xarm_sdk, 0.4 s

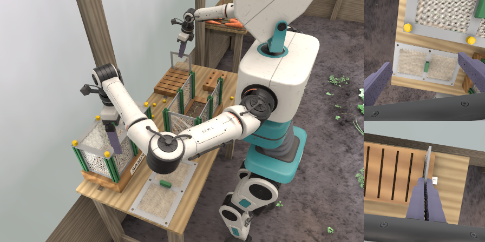R 661 -395 147, 25 2 -97, 9 -100 0, 3. L 450 400 307, 0 0 -100, 42 -91 0, 128. Base. Camera -82 867 1025, 37 -61 -70, -87 -48 -4
right.set_servo_cartesian([661.3, -395.3, 147.3, -180.0, -14.8, 5.4])
right.set_gripper_position(20)
left.set_servo_cartesian([449.7, 400.1, 307.5, 179.9, 0.0, 24.8])
left.set_gripper_position(850)
base.move(0.0, 0.0, 0.0)

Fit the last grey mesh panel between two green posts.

right.set_servo_cartesian([661.3, -395.3, 164.2, -180.0, -14.8, 5.4])
right.set_gripper_position(0)
